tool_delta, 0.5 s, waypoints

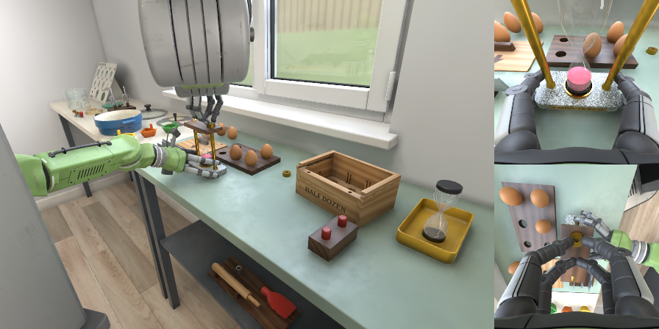R -129 209 774, 1 100 0, -67 1 -75, 9, tips 18 -11 145, 18 14 146, -18 5 143, -18 -7 144. L -160 360 792, 66 42 62, 69 0 -73, 102, tips 18 63 149, 18 -55 151, -18 -73 146, -18 79 143. Base. Camera 390, -2 43 90, 100 4 0

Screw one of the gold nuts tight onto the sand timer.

R512484504499500634492t500505499i500491497m500498499r500502499 L500501500500500501485t500497500i500516501m500522505r500471508 B499500500
